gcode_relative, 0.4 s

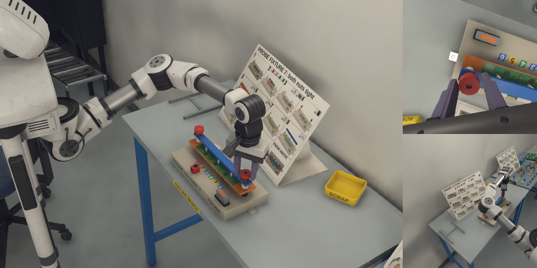R 702 -294 119, 0 0 -100, -65 76 0, 38. Base. Camera 178 -1259 1097, 30 74 -61, 93 -37 0

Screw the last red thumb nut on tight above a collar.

G91 G1 X0.1 Y0.4 Z0.0 A-0.2 B0.1 C50.7 S38.0
